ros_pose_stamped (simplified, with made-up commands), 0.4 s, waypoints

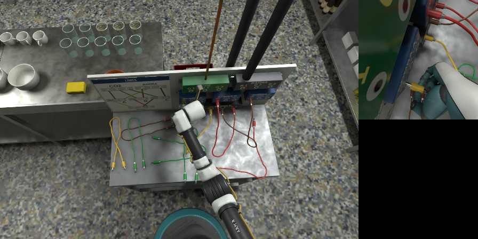R 658 -356 1015, 70 33 -64, -36 -60 -71, 2, tips 19 36 106, 18 61 107, 6 46 62, -10 44 56, -22 42 51. Base. Camera 300 -110 2003, 30 -19 -93, -55 -83 -1
pose: {position: {x: 0.6583, y: -0.3556, z: 1.0150}, orientation: {x: -0.845, y: 0.322, z: -0.296, w: 0.307}}
gripper: {position: 0.0019}
thumb: {thumb_x: 0.0188, thumb_y: 0.0363, thumb_z: 0.1055}
index: {index_x: 0.0181, index_y: 0.0608, index_z: 0.1066}
middle: {middle_x: 0.0064, middle_y: 0.0457, middle_z: 0.0623}
ring: {ring_x: -0.0103, ring_y: 0.0435, ring_z: 0.0562}
little: {little_x: -0.0223, little_y: 0.0422, little_z: 0.0510}
base: {forward: 0.0000, left: 0.0000, turn_left: 0.000}

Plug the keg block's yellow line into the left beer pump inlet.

pose: {position: {x: 0.6582, y: -0.3577, z: 1.0171}, orientation: {x: -0.839, y: 0.315, z: -0.322, w: 0.304}}
gripper: {position: 0.0000}
thumb: {thumb_x: 0.0192, thumb_y: 0.0471, thumb_z: 0.1004}
index: {index_x: 0.0204, index_y: 0.0501, index_z: 0.1023}
middle: {middle_x: 0.0064, middle_y: 0.0457, middle_z: 0.0624}
ring: {ring_x: -0.0103, ring_y: 0.0435, ring_z: 0.0561}
little: {little_x: -0.0220, little_y: 0.0422, little_z: 0.0511}
base: {forward: 0.0002, left: -0.0001, turn_left: 0.000}
